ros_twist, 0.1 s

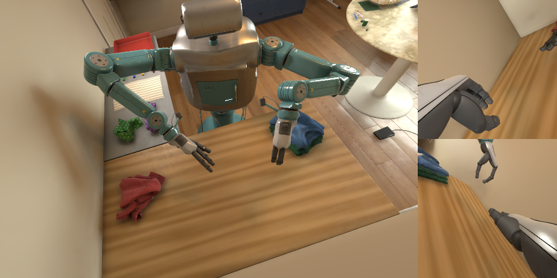R 551 -85 92, 16 20 -97, 62 74 26, 29, tips 55 103 75, 27 143 97, 4 151 105. L 584 213 174, 16 -4 -99, -97 18 -17, 27, tips 15 -26 125, 21 -68 125, 4 -68 125. Base. Camera 928 67 818, -54 -12 -83, -4 99 -12

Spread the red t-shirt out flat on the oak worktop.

right_twist: {linear: {x: 0.000, y: 0.000, z: 0.000}, angular: {x: 0.00, y: 0.00, z: 0.00}}
right_gripper: {position: 0.029}
right_thumb: {thumb_x: 0.000, thumb_y: 0.000, thumb_z: 0.000}
right_index: {index_x: 0.000, index_y: 0.000, index_z: 0.000}
right_middle: {middle_x: 0.000, middle_y: 0.000, middle_z: 0.000}
left_twist: {linear: {x: 0.000, y: 0.000, z: 0.000}, angular: {x: 0.00, y: 0.00, z: 0.00}}
left_gripper: {position: 0.026}
left_thumb: {thumb_x: 0.000, thumb_y: 0.000, thumb_z: 0.000}
left_index: {index_x: 0.000, index_y: 0.000, index_z: 0.000}
left_middle: {middle_x: 0.000, middle_y: 0.000, middle_z: 0.000}
cmd_vel: {linear: {x: 0.090, y: 0.000}, angular: {z: -0.54}}
